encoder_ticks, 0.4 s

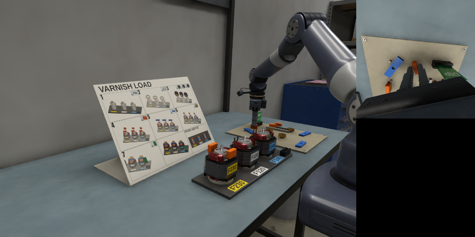R joints 35 60 55 0 65 122, 548 -340 29, 1 0 -100, 38 -92 0, 15. Torso joints 528. Base. Camera 8 691 331, 70 -67 -25, -70 -72 0
2447,2734,2672,2053,2784,3440,15,528,0,0,2048

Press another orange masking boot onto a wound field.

2447,2734,2671,2053,2784,3440,0,528,0,0,2048
